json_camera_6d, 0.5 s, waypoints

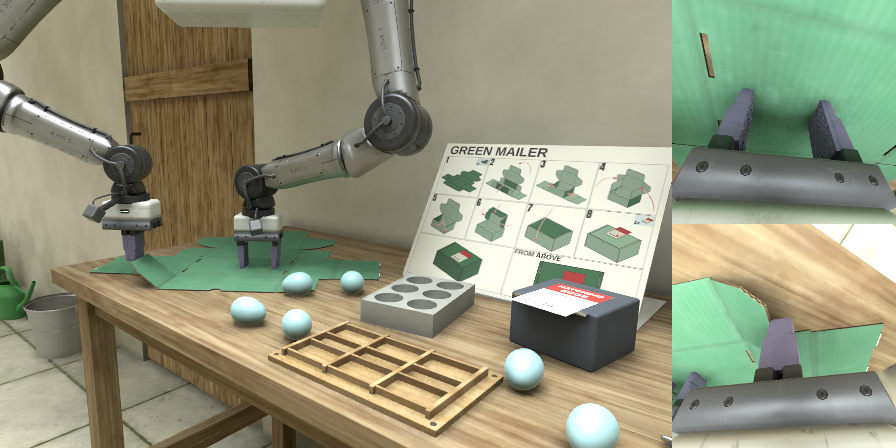R -393 56 985, -1 98 18, -100 -2 9, 0. L -164 81 1086, 0 98 18, -100 -2 9, 58. Base. Camera 291, 0 -98 -18
{"right": {"position": [-0.393, 0.056, 0.985], "rotation": [-0.091, 0.182, -0.979, -0.996, -0.025, 0.088], "gripper": 0.000}, "left": {"position": [-0.164, 0.081, 1.086], "rotation": [-0.087, 0.181, -0.980, -0.996, -0.015, 0.086], "gripper": 0.058}, "base": [0.000, 0.000, 0.000]}

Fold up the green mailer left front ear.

{"right": {"position": [-0.339, 0.043, 0.977], "rotation": [-0.092, 0.183, -0.979, -0.996, -0.015, 0.090], "gripper": 0.000}, "left": {"position": [-0.164, 0.087, 1.087], "rotation": [-0.094, 0.181, -0.979, -0.996, -0.018, 0.093], "gripper": 0.058}, "base": [0.000, 0.000, 0.000]}
